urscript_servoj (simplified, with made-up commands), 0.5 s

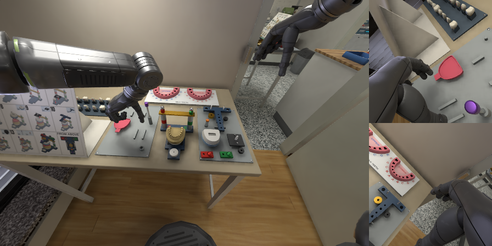R joints 136 64 -86 95 -90 93 -149, 507 -358 1107, 0 0 -100, 100 0 0, 96, tips 15 -12 123, 21 106 124, 4 106 125, -13 107 122, -28 104 102. L joints 129 11 -117 86 97 -103 141, 539 109 908, -1 1 -100, -24 -97 0, 79, tips 15 0 124, 24 -94 125, 7 -94 125, -10 -40 66, -21 -39 59. Torso joints 168. Base. Camera 172 -20 1247, 67 -16 -72, -20 -98 4
right: servoj([2.3793, 1.1194, -1.5059, 1.6595, -1.5762, 1.6157, -2.6008])
right: rq_move(0)
right: set_thumb([0.015, -0.012, 0.123])
right: set_index([0.021, 0.106, 0.124])
right: set_middle([0.004, 0.106, 0.125])
right: set_ring([-0.013, 0.107, 0.122])
right: set_little([-0.028, 0.104, 0.102])
left: servoj([2.2461, 0.1871, -2.0405, 1.4959, 1.6970, -1.7924, 2.4585])
left: rq_move(46)
left: set_thumb([0.015, 0.000, 0.124])
left: set_index([0.024, -0.094, 0.125])
left: set_middle([0.007, -0.094, 0.125])
left: set_ring([-0.010, -0.040, 0.066])
left: set_little([-0.021, -0.039, 0.059])
set_torso([0.168])
set_base([0.000, 0.000, 0.0000])

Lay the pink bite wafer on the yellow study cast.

right: servoj([2.3802, 1.1211, -1.5054, 1.6604, -1.5757, 1.6163, -2.6017])
left: servoj([2.1484, 0.2391, -2.0966, 1.3314, 1.5668, -1.7046, 2.2907])
left: rq_move(47)
left: set_little([-0.022, -0.039, 0.058])
set_base([0.000, 0.000, 0.0001])
